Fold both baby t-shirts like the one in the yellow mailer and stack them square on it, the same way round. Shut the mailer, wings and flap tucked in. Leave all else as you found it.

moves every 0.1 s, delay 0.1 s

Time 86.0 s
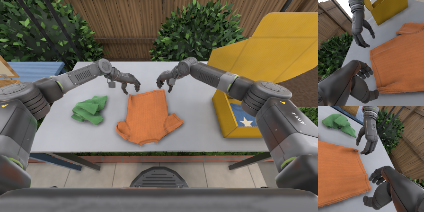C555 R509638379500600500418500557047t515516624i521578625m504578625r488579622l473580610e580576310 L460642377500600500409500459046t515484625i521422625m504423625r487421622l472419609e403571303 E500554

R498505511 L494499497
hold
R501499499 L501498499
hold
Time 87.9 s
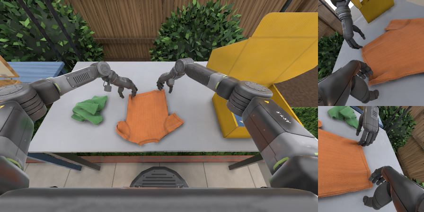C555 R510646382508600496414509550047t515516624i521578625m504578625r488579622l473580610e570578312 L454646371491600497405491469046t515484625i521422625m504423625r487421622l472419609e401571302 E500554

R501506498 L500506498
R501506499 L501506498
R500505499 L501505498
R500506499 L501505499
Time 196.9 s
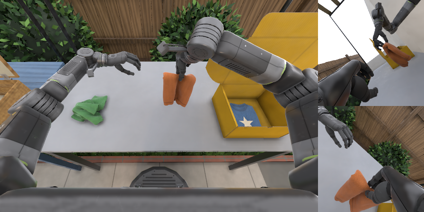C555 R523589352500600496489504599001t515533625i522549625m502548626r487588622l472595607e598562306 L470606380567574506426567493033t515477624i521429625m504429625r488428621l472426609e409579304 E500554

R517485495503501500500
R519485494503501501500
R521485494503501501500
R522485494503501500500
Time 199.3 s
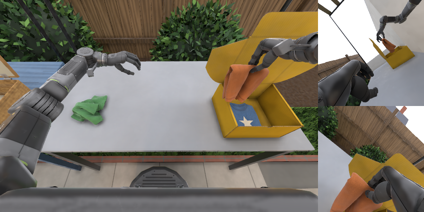C555 R585573346498598521493478597001t515533625i522550625m502549626r487588622l472595607e636551251 L470606380567574506426567493033t515477624i521429625m504429625r488428621l472426609e408579304 E500554

R530501499503500500500
R530502499503500500500
R528502500504500500500
R526502500504500500500
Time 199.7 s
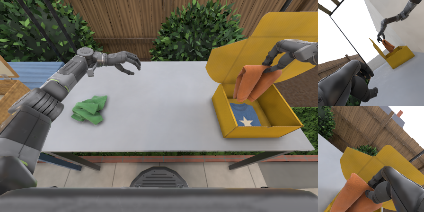C555 R599574346498596526493473596001t515533625i522550626m502549626r487588622l472595607e638547241 L470606380567574506426567493033t515477624i521429625m504429625r488428621l472426609e408579304 E500554

R523503501503500501500
R520503501503500500500
R517504502503500500500
R513504503503500500500
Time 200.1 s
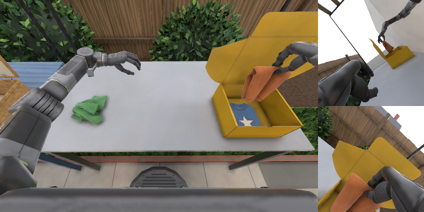C555 R610575347497595531493469595001t515533625i522550626m502549626r487588622l472595607e638544235 L470606380567574506426567493033t515477624i521429625m504429625r488428621l472426609e408579304 E500554

R509504503503500500500
R507506503503500500500
R506509503503500500500
R505511503503500500500
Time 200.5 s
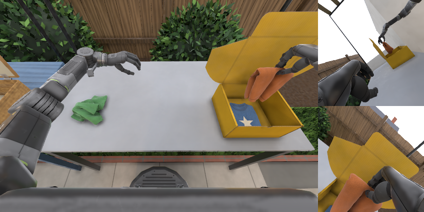C555 R615578349497594535493465594001t515534625i522550626m502549626r487588622l472595607e637544234 L470606380567574506426567493033t515477624i521429625m504429625r488428621l472426609e408579304 E500554

R504513503503500500500
R504515503503500500500
R503518503503500500500
R503518503503500500500
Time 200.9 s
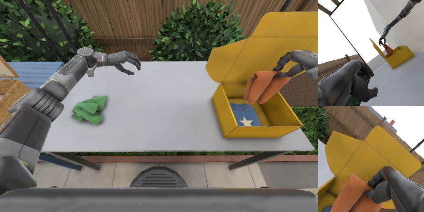C555 R617583351497592538493462592001t515534625i522550626m502549626r487588622l472595607e637544234 L470606380567574506426567493033t515477624i521429625m504429625r488428621l472426609e408579304 E500554

R502518503503500500500
R502519503503501500500
R502520504503501500500
R501521504502500500500
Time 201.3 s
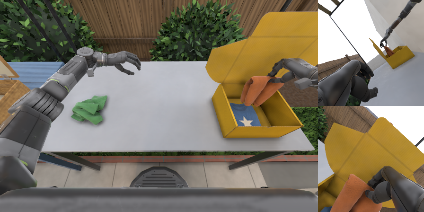C555 R619592353497591542493458590001t515534625i522550626m502549626r487588622l472595607e638545235 L470606380567574506426567493033t515477624i521429625m504429625r488428621l472426609e408579304 E500554

R500519503502500500500
R500511501502500500500
hold
R499498499
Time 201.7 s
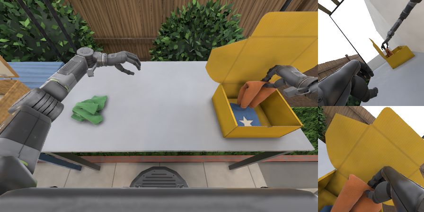C555 R620601354497589545494455589001t515534625i522550626m502549626r487588622l472595607e638547237 L470606380567574506426567493033t515477624i521429625m504429625r488428621l472426609e408579304 E500554

hold
hold
hold
R498498499
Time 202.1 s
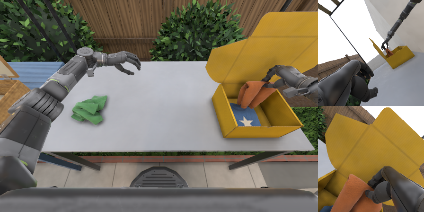C555 R620601355497589545494455589001t515534625i522550626m502549626r487588622l472595607e638547238 L470606380567574506426567493033t515477624i521429625m504429625r488428621l472426609e408579304 E500554

hold
R498498499
R498498499
hold
hold
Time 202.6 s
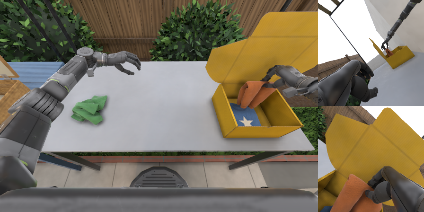C555 R619601355497589545494455589001t515534625i522550626m502549626r487588622l472595607e638547238 L470606380567574506426567493033t515477624i521429625m504429625r488428621l472426609e408579304 E500554

hold
R499487497498500500500
R498475495497500500500
R496470493496500499500
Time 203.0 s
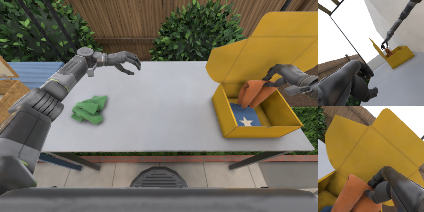C555 R619598354497590544494456590001t515534625i522550626m502549626r487588622l472595607e638547237 L470606380567574506426567493033t515477624i521429625m504429625r488428621l472426609e408579304 E500554

R495471492496500499500
R495472493496500500500
R494474494495500500500
R493477493495500500500
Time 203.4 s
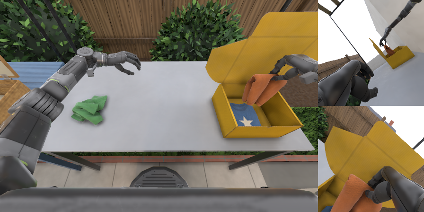C555 R618587352497592539494461592001t515534625i522550626m502549626r487588622l472595607e638544235 L470606380567574506426567493033t515477624i521429625m504429625r488428621l472426609e408579304 E500554

R492478493495499500500
R492481493495499499500
R490485494495500499500
R486487495496500500500
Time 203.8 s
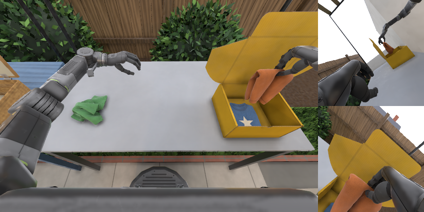C555 R615579348498595531493469595001t515534625i522550626m502549626r487588622l472595607e638544234 L470606380567574506426567493033t515477624i521429625m504429625r488428621l472426609e408579304 E500554

R481488496496500500500
R473489496496500500500
R468490497496500499500
R463491498496500499500
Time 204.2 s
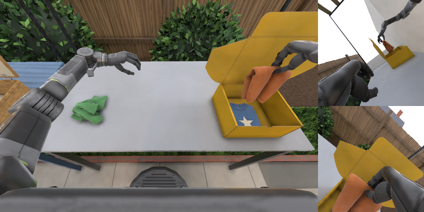C555 R606574347498597525493474596001t515534625i522550626m502549626r487588622l472595607e638546238 L470606380567574506426567493033t515477624i521429625m504429625r488428621l472426609e408579304 E500554

R460492498496500500500e499511527
R459494498496500500500e497508531
R459495498495500499500
R460497498496500499500
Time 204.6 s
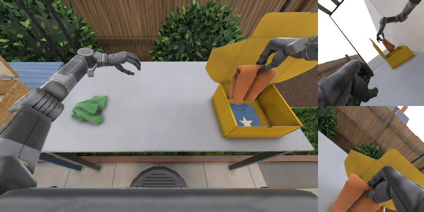C555 R590572346499598520493480598001t515534625i522550626m502549626r487588622l472595607e637550249 L470606380567574506426567493033t515477624i521429625m504429625r488428621l472426609e408579304 E500554

R461499498496500500500
R462500498497500500500
R462500499497499500500
R461501499497499500500
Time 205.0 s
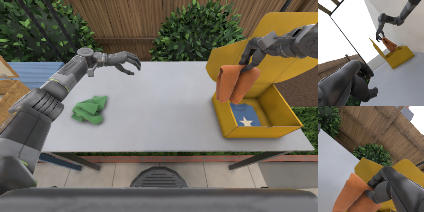C555 R574572345499599515493485599001t515534625i522550626m502549626r487588622l472595607e633554263 L470606380567574506426567493033t515477624i521429625m504429625r488428621l472426609e408579304 E500554

R461502499497500500500
R462503499497500500500
R464503498497500500500
R466504497497500499500
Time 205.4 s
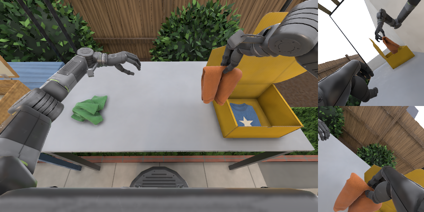C555 R560573345499599511493489599001t515533625i522550626m502549626r487588622l472595607e626557278 L470606380567574506426567493033t515477624i521429625m504429625r488428621l472426609e408579304 E500554

R468504497497500499500e481500527
R471505496497500500500
R474507495497499500500
R476509494497499500500
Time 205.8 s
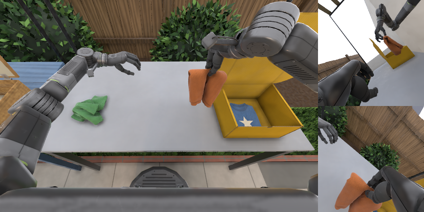C555 R546576344499600506493494600001t515533625i522550626m502549626r487588622l472595607e618557289 L470606380567574506426567493033t515477624i521429625m504429625r488428621l472426609e408579304 E500554

R477511494497499500500
R478514493497499500500
R479516493497499500500
R481517492497499500500
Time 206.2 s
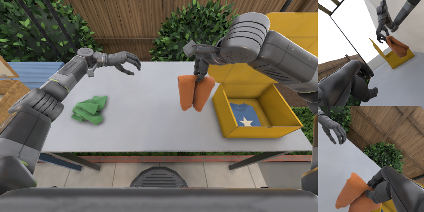C555 R537581342500600502491498600001t516533625i522550626m502548626r487588622l472595607e611560296 L470606380567574506426567493033t515477624i521429625m504429625r488428621l472426609e408579304 E500554

R482518492497499500500
R483518492
R484519492498500499500
R485519491497499499500
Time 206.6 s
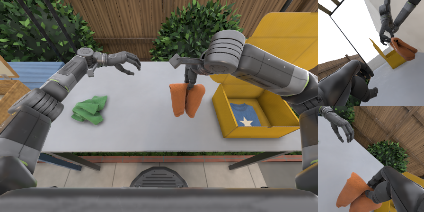C555 R528590339500600498490502599001t516533625i522550626m502548626r487588622l472595607e606564300 L470606380567574506426567493033t515477624i521429625m504429625r488428621l472426609e408579304 E500554

R486519491497499500500
R487519491
R488519491498500500500e493509503
R492518492497499500500e496506501
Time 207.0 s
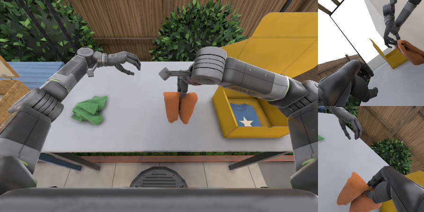C555 R522599335500600494489506599001t516533625i522550625m502548626r487588622l472595607e601569302 L470606380567574506426567493033t515477624i521429625m504429625r488428621l472426609e409579304 E500554

R496516493
R499516494498500500500
R499516495498500500500
R499516497498499500500
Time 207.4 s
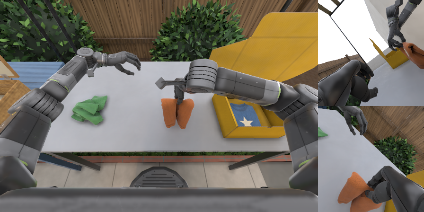C555 R521606333501600491489509599001t516533625i522550625m502548626r487588622l472595607e600572302 L470606380567574506426567493033t515477624i521429625m504429625r488428621l472426609e409579304 E500554

R499517498497499499500
R499518498497499499500
R499518499497499500500
R499520502497499500500
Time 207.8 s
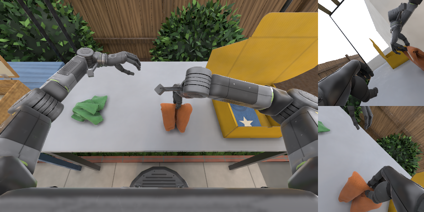C555 R520614332502599487487513598001t516533625i522550625m502548626r487588622l472595607e600575301 L470606380567574506426567493033t515477624i521429625m504429625r488428621l472426609e409579304 E500554

R500521505496500500500
R500521509496500499500
R500521513495499499500
R500521515495499500500
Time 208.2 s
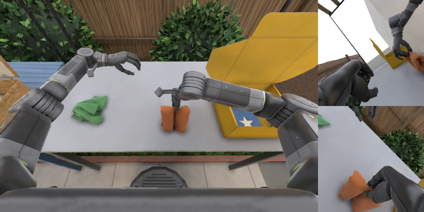C555 R520622334502598482487519597001t516533625i522550625m502548626r487588622l472595607e599579300 L470606380567574506426567493033t515477624i521429625m504429625r488428621l472426609e409579304 E500554

R501520516495499500500
R501519516496500499500
R500518517497500499500e491502505
R500517517497500500500e491501505
